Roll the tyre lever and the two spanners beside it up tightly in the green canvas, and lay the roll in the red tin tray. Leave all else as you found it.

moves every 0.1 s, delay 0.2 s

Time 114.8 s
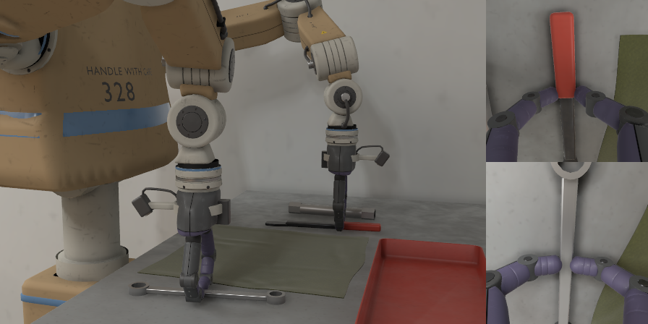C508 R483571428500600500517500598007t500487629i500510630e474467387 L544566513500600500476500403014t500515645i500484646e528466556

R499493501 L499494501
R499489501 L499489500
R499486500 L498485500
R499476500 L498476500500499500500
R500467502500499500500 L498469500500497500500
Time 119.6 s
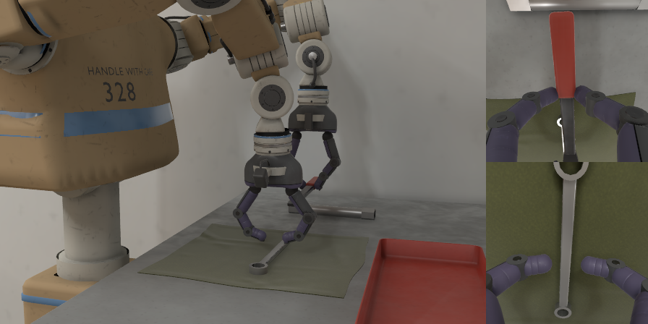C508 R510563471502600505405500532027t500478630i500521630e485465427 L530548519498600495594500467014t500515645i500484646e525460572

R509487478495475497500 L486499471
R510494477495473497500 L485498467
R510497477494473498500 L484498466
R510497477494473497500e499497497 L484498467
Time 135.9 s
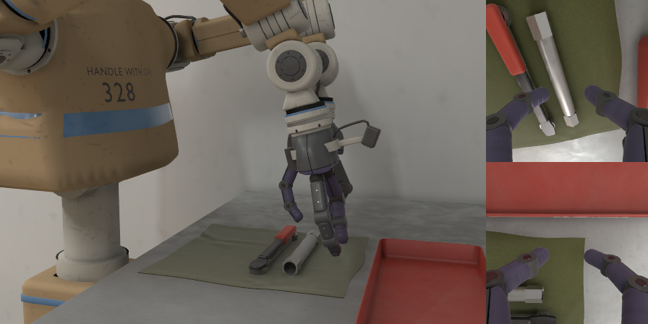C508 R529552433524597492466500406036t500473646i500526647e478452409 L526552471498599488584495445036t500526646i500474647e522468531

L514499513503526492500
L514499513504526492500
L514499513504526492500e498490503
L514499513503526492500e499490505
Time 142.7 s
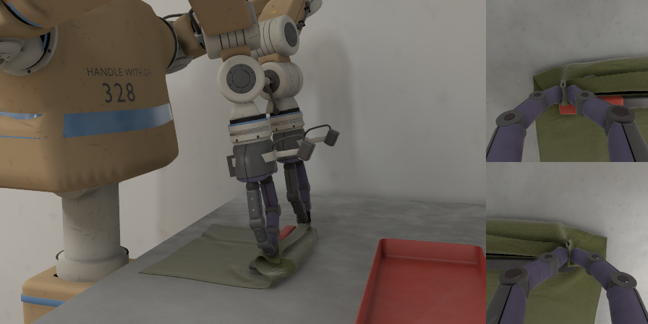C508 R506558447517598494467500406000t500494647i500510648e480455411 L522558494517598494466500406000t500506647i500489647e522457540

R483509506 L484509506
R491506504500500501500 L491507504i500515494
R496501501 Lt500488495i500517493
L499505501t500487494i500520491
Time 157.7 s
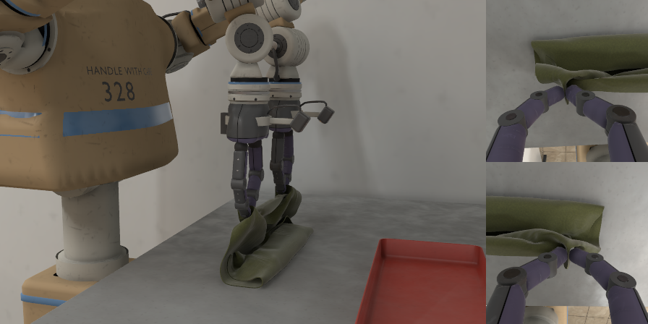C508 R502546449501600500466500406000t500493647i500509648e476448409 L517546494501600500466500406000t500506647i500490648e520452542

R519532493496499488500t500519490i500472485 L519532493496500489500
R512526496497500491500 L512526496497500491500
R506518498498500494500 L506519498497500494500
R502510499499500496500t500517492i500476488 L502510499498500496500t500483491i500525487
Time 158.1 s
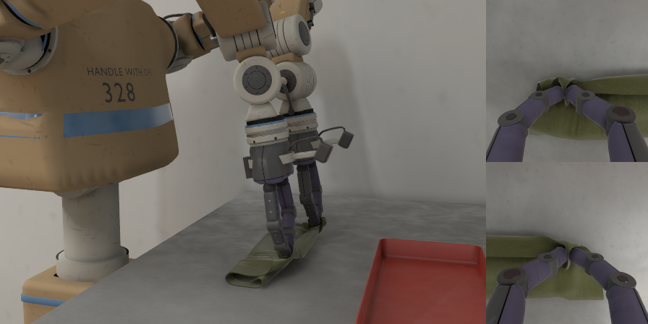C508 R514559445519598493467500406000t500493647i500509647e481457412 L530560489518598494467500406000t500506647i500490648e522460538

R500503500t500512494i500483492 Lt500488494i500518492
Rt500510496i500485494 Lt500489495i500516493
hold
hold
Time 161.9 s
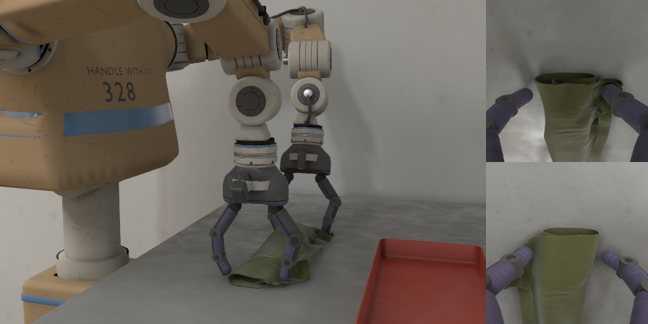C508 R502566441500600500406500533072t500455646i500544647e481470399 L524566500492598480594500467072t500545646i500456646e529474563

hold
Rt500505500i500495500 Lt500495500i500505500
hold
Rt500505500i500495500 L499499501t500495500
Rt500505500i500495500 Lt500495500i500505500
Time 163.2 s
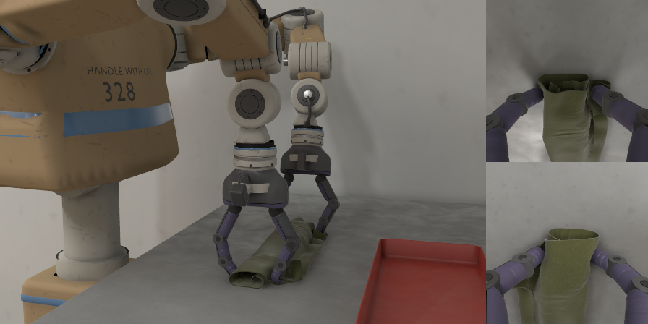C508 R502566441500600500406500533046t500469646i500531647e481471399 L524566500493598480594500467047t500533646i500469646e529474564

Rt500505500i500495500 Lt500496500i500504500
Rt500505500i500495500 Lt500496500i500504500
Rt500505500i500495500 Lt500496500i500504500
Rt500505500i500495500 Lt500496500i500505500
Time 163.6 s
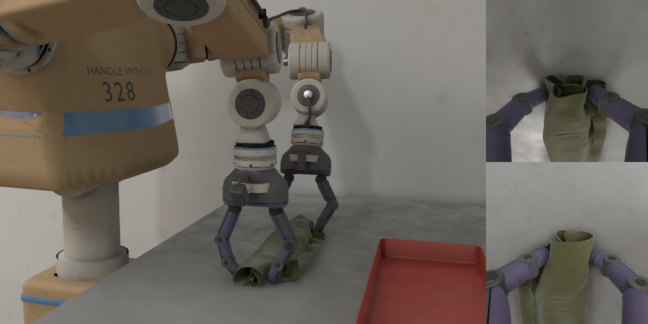C508 R502566441500600500406500533034t500474646i500525647e481471399 L524566500493598480594500467038t500529646i500474646e529474564

Rt500505500i500495500 Lt500496500
Rt500505500i500494500 Li500505500
R498499500t500504500i500494500 Lt500502501i500505500
Rt500504501i500494500 Li500505500
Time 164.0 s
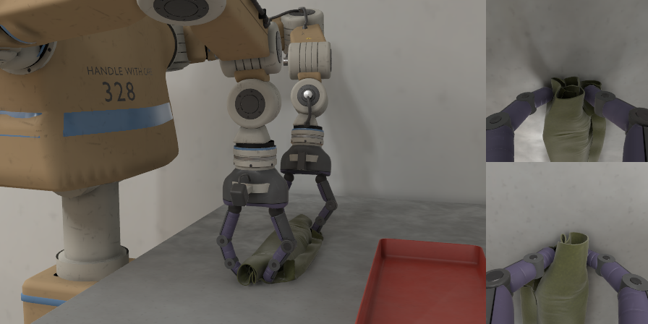C508 R502566441500600500406500533022t500481646i500520647e481471399 L524566500493598480594500467029t500524645i500478646e529474564

R498500500t500504500i500494499 Li500505500
Rt500505500i500494500 Li500505500
R499500500t500505500i500494500 Li500505500
Rt500505500i500495500 Li500506500
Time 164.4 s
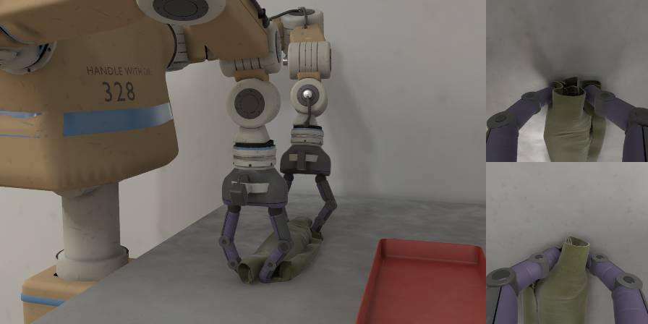C508 R502566441500600500406500533011t500486646i500513647e481471399 L524566500493598480594500467025t500525646i500483647e529474564

Rt500505500i500493499 L499499500i500506499
Rt500505500i500493499 Li500506499
Rt500501500i500492499 Li500506499
Rt500507497i500489495 L499500500i500506500
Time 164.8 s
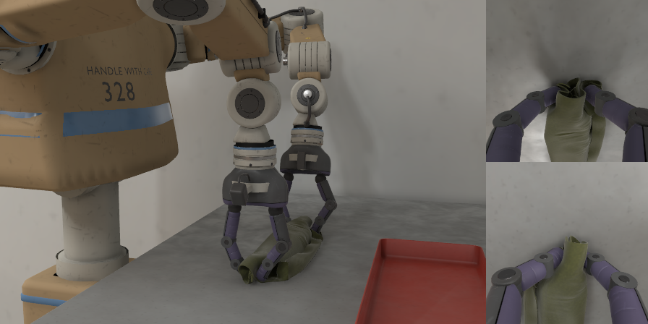C508 R502566441500600500406500533004t500490647i500511648e481471399 L524566500493598480594500467021t500525646i500488647e529474564

Rt500516492i500476487 Li500505500
R499500499t500525487i500465478 Li500506500
Rt500526486i500463476 L499499500i500507499
Li500507499
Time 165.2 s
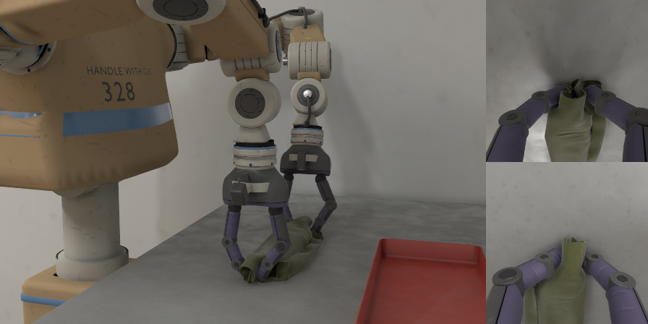C508 R502566441500600500406500533002t500490646i500509648e481471399 L524566500493598480594500467016t500525646i500492647e529474564

Lt500494499i500508496
Lt500485495i500520488
Lt500476491i500529480
Lt500477490i500529479
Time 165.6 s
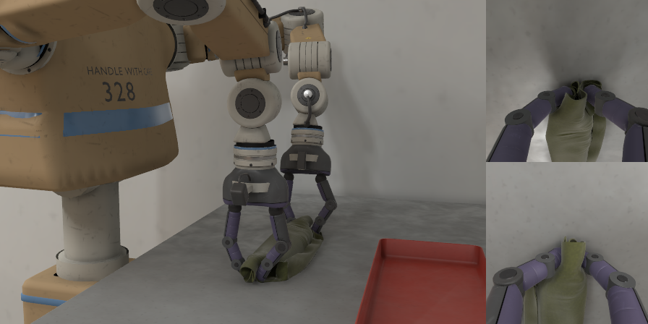C508 R502566441500600500406500533002t500491646i500509648e481471399 L524566500493598480594500467008t500523646i500499646e529474564

R498500500 Lt500479491i500529480
L499500500t500479491
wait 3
L499500500
hold
R499499500 L498500500
R499500501 L498500499
hold
R499499502 L498499499
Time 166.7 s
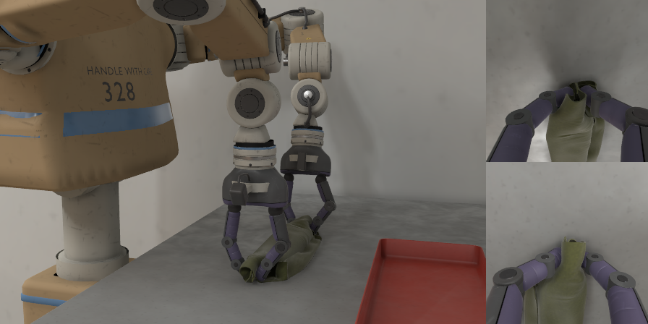C508 R502566441500600500406500533002t500491646i500509648e481471399 L524566500493598480594500467003t500520645i500500645e529474563

L498499498
R500500502
L498500498
hold
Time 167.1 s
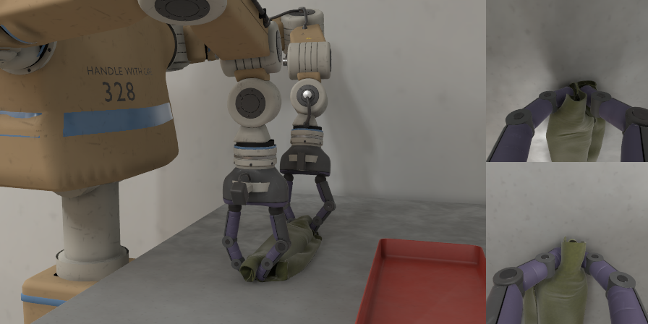C508 R502566442500600500406500533002t500491646i500509648e481471400 L524566500493598480594500467003t500520645i500500645e529474563

hold
hold
R499497501 L499497499
R499494501 L499494499
R499490501 L498490499
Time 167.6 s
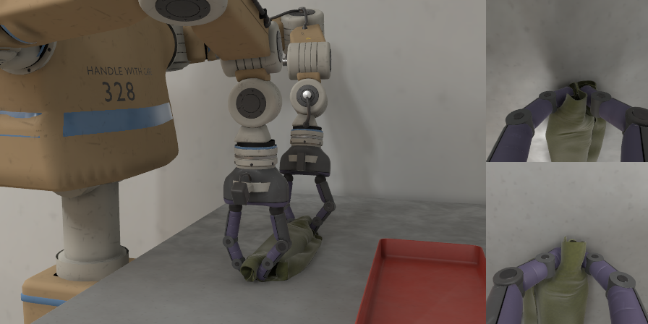C508 R502566442500600500406500533002t500491646i500509648e481471400 L524566499493598480594500467003t500520645i500500645e529475562

R499487501 L498486500
R499485501 L499485500
R499486500 L499486500
R498489500 L498489500
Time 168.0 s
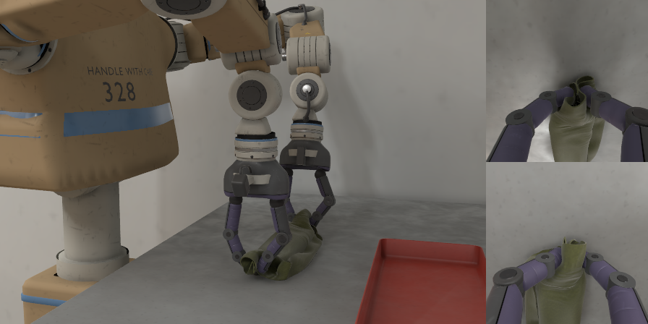C508 R502563443500600500406500533002t500491646i500509648e481469400 L524563499493598480594500467003t500520645i500500645e529472563

R499491500 L499492500
R499494500 L499494500
hold
hold
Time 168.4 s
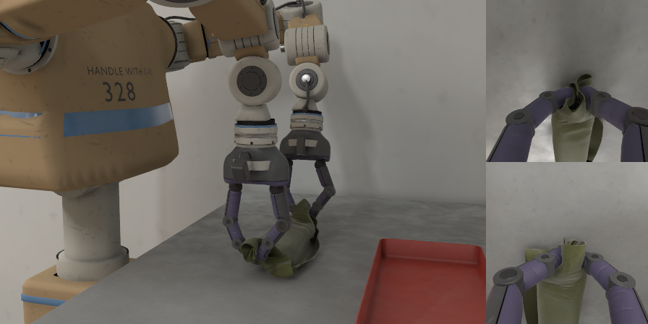C508 R502558443500600500406500533002t500491646i500509648e480466400 L524559499493598480594500467003t500520645i500500645e528470563

hold
hold
hold
hold
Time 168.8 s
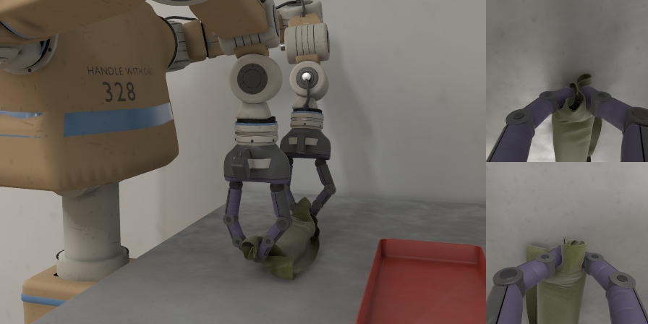C508 R502558443500600500406500533002t500491646i500509648e480466400 L524558499493598480594500467003t500520645i500500645e528470563

hold
R503490488 L503489488
R509481475500500499500 L507481476500500499500
R513480463499500497500 L510479466498500498500
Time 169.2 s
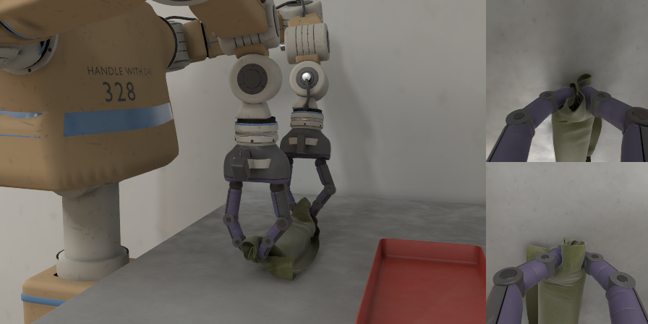C508 R502558443500600500406500533002t500491646i500509648e480466400 L524558499493598480594500467003t500520645i500500645e528470563

R514484458499500496500 L511483461496499496500
R516489456498499494500 L512489458494499495500
R516494457497499493500 L512494458493499494500
R516496458497499492500 L512496459493499493500
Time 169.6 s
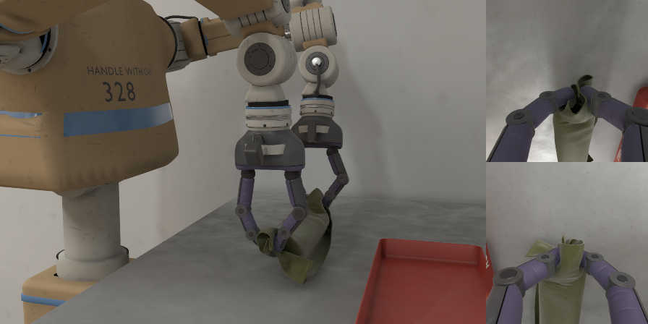C508 R508551429503600499406503533002t500491646i500509648e474461391 L528551486495597478594497467003t500520645i500501645e527466553

R515497460497498492500 L512497462492499493500
R513497466497498493500e489500487 L510497468493499495500
R509497475498499495500e492499492 L508497476495499496500
R505497487 L504498488497499497500
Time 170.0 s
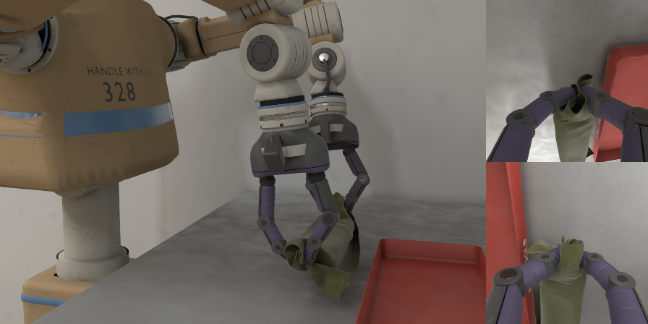C508 R516550410514599496406514530002t500491647i500509648e467461381 L534550468504595469594486469003t500520645i500501645e526468542

hold
L499498502
L499498502
hold
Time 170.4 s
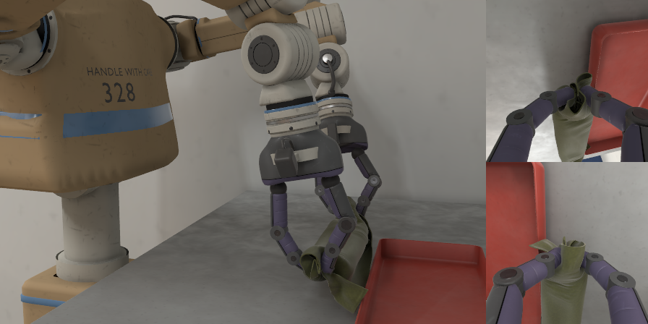C508 R519550403518598495406519529002t500491647i500509648e465461379 L537550461507593465594481471003t500521645i500501645e525469538

hold
hold
L499498503
hold
hold
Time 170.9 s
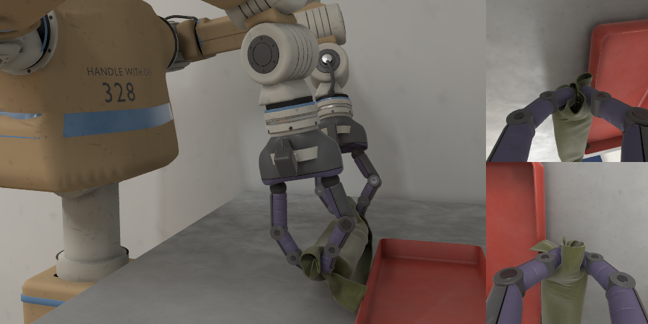C508 R519550403518598495406519529002t500491647i500509648e465461379 L537550461507593465594481471003t500521645i500501645e525469538

hold
R510498498499500499500 L511498498499500499500
R522499494499500498500 L523499494498501498500
R530500492499500497500 L530500492497501498500
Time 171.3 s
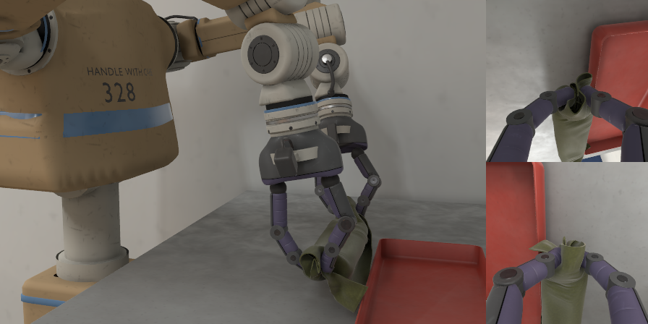C508 R519550403518598494406519529002t500491647i500509648e465461379 L537550461508593464594481471003t500520645i500501645e525469538

R531500492499500497500 L530500492497500498500
R530502492499500497500 L530502492497500497500
R528506492499500496500 L528506492497500497500
R523514493498500496500 L524514494497500497500
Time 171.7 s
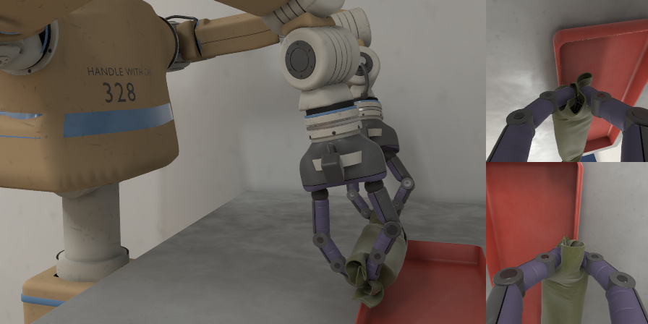C508 R532551399521598493407522529002t500491647i500509648e470463383 L550551457509592461593478471003t500521645i500501645e524471535

R519520494498500495500 L520521495496500496500
R518521495498500494500 L518522496495501495500
R518519495498500494500 L519519496495501495500
R516513496498500495500 L516513497495501495500
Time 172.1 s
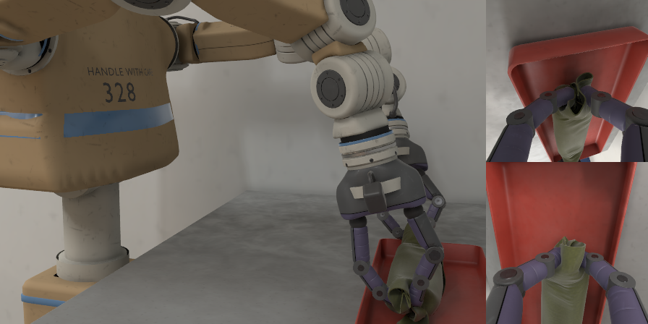C508 R543558395526596492408528529002t500491647i500509648e475469388 L561559453513589457592473471003t500521645i500501645e522478529

R512507498499500496500 L511507498496500496500
R506502500 L505503500
R501500500500500498500 L501500501
Ri500464477
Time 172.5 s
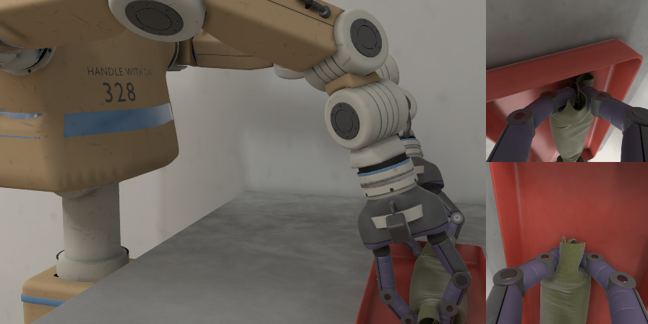C508 R549564393532594490410534528002t500490647i500509647e477475390 L568564451517586452590466472003t500521645i500501644e522485527

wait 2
Rt500523487i500466479 Lt500480491i500526482
R499497501t500510493i500482489 L498498501t500489496i500509493
Rt500490499i500507498 L498497501t500502500i500483501
R499496502t500481500i500520500 L498496502t500509501i500471502
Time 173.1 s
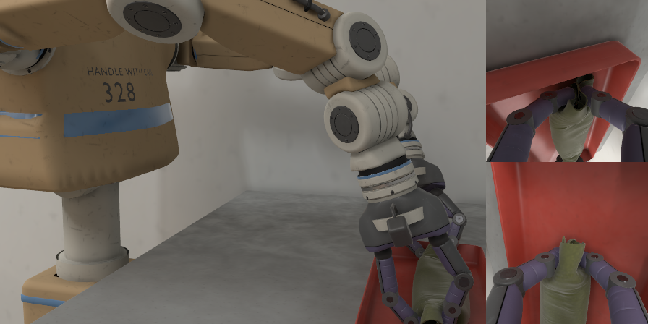C508 R550564393533594490410535528002t500490647i500509647e477475390 L568564451518586452590466472003t500521645i500501644e521486527

R498496502t500480501i500523501 Lt500511501i500469502
R498496501t500487500i500517501 L498496503t500508501
R498496500t500496500i500506500 L498496503t500502500i500490500
R498496499i500503500 L499497503
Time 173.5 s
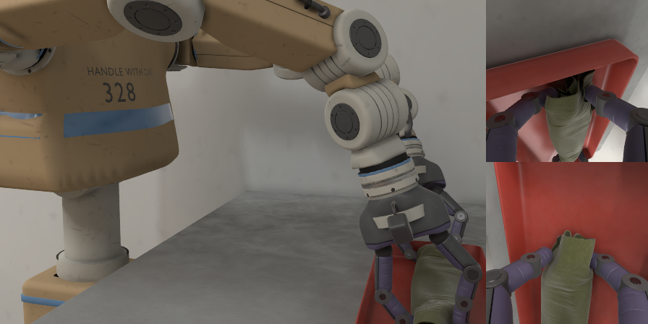C508 R550563393533594490410535528033t500474646i500523647e477475390 L568564451518586452590466472033t500528646i500478646e521485527

R498495499t500501500i500501500 L499496504i500499500
R497493499i500499500 L498493505t500495499i500508499
R492483500i500499500 L494482508t500489497i500518496
R485472501 L488472510t500484496i500525493
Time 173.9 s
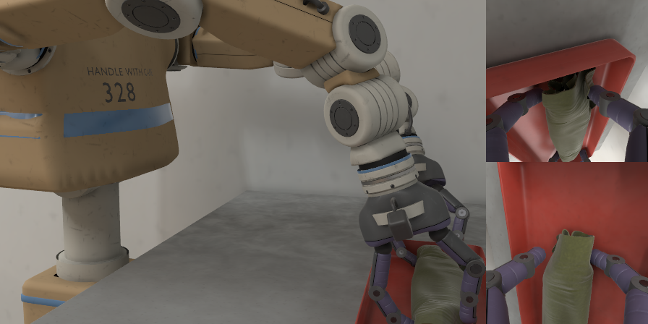C508 R550562393533594490410535528044t500470646i500530647e477474389 L568563451518586452590466472044t500530646i500469646e522485528

R478462502e486472489 L481462513t500505502i500495502e508469522
R474459504 L476459514t500510503
R474462505 L476462513i500484504
R478468505 L480469510
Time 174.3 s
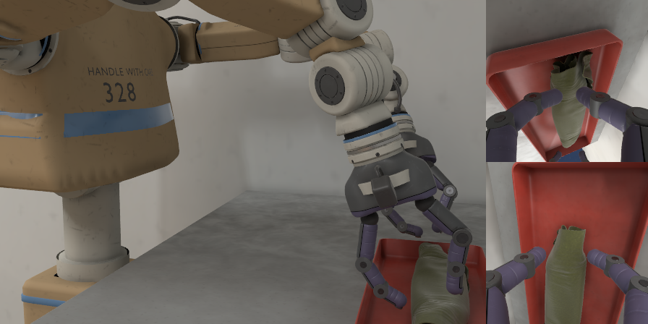C508 R544552392534594490411535528042t500470646i500529647e472466385 L564552455518586452590465472015t500519643i500487642e525475536

R483475504 L485475507
R488482503 L489482505
R493490502 L493490503
L497496502
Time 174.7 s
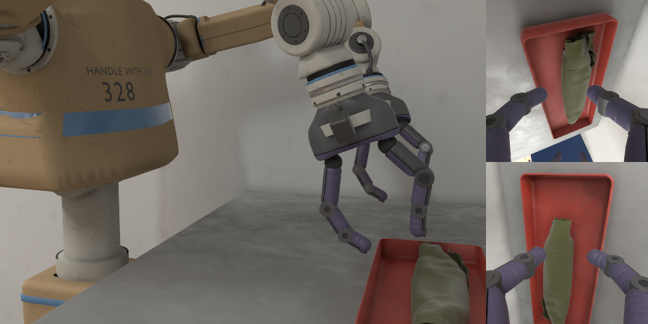C508 R535538394534594490411535528042t500470646i500529647e464457380 L556538459518586452590465472041t500529646i500471646e526465544

hold
hold
hold
hold
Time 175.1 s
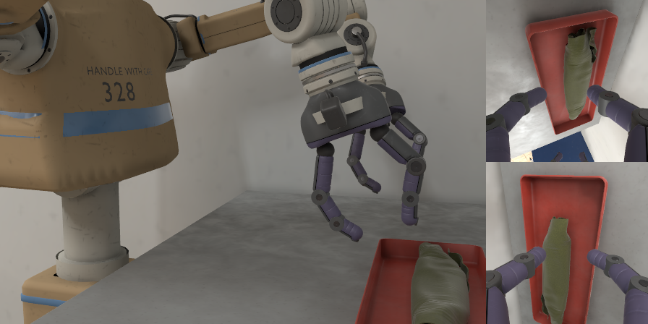C508 R534536394533594490411535528042t500470646i500529647e463455380 L554536459518586452590466472042t500529646i500471646e525464545

hold
hold
hold
hold
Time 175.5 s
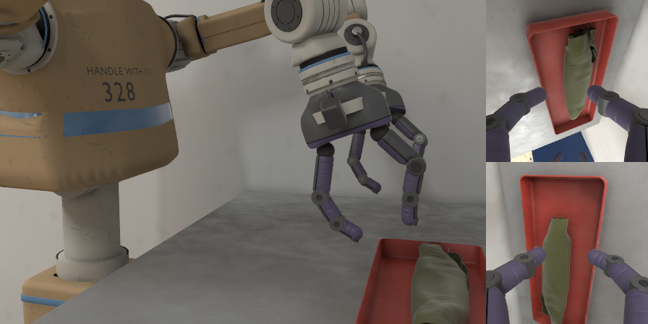C508 R534536394533594490410535528042t500470646i500529647e463455380 L554536459518586452590466472042t500529646i500471646e525464545

hold
hold
hold
hold
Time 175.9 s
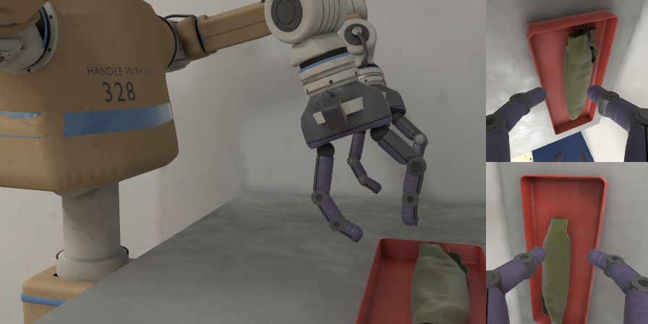C508 R534536394533594490410535528042t500470646i500529647e463455380 L554536459518586452590466472042t500529646i500471646e525464545

done
